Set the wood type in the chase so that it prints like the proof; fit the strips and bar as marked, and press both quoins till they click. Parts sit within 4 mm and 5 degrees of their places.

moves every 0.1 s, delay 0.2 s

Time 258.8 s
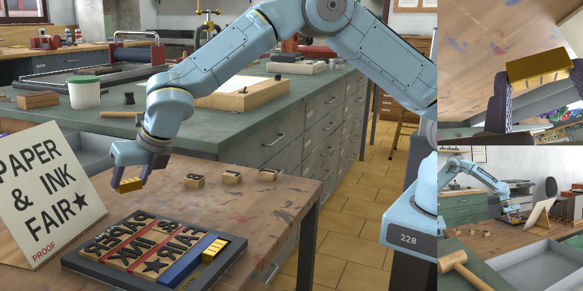C517 R461581449462590521426484434050e549496457

R529499445500491500500
R528500445500491500500
R529500445500491500500
R529500445500491499500
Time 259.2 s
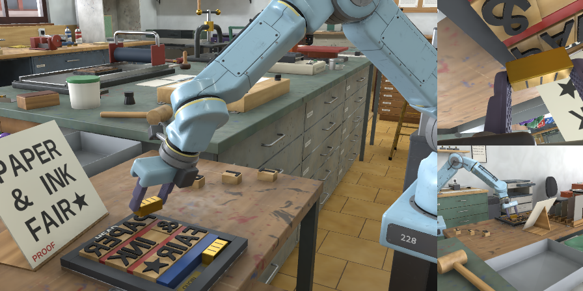C517 R473581425459590515437484424050e556490446

R527500448499491500500
R525502453499492500500
R520504463500493500500e505501485
R513507476
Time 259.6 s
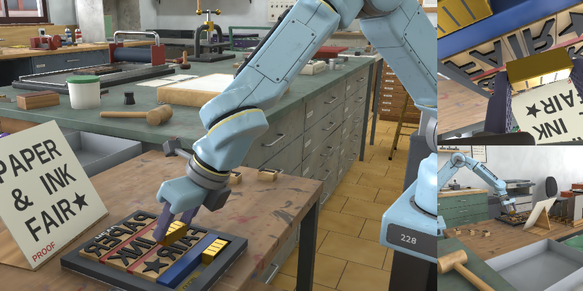C517 R486581402458590509448484416050e561488435

R506508489500498500500
R503504495
R500501499
hold
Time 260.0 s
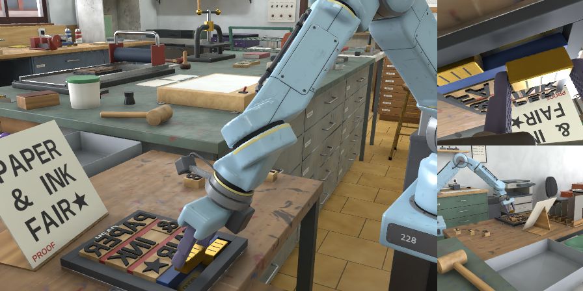C517 R492584390457590506454484413050e563489429

hold
R499504500501500499500
R498507500502500498500
R498508500
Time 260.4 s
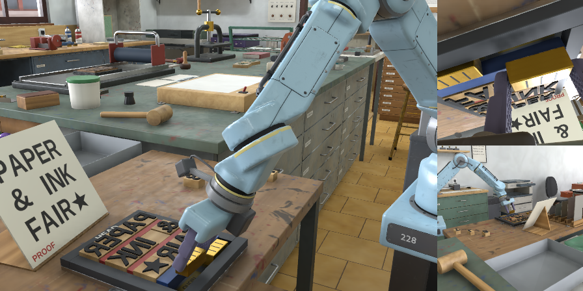C517 R492584390457590506454484413050e563489429

R499506501
R499505501
R499506500
R500508500
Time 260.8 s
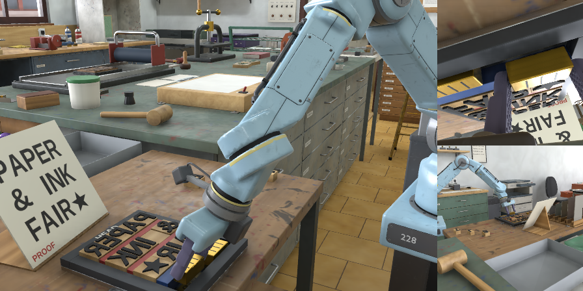C517 R492588390459591508454486412050e561492428

R501509500500500500510
R501506500
R500502499
R499501498
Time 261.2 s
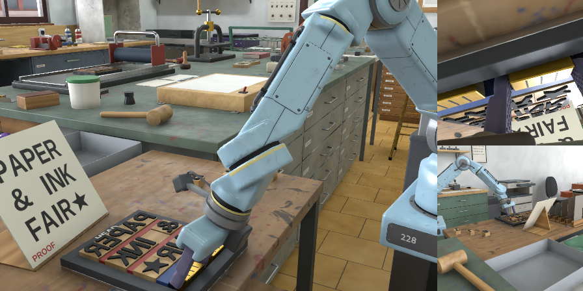C517 R492591390459591508453487413054e560493427

R498500497
R498494497
R498488496
R498484496499499501496
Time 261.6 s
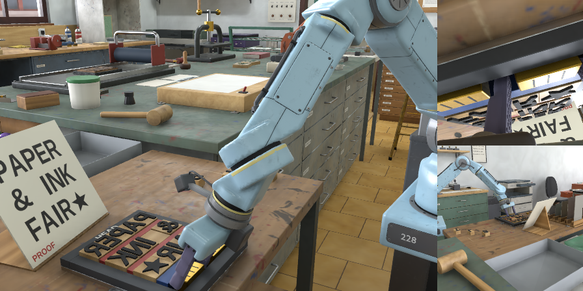C517 R492591391459591508453487412058e560493428

R499489499500500500500
R495493495503500498500
R491496488506500497476
R489500486508500496500
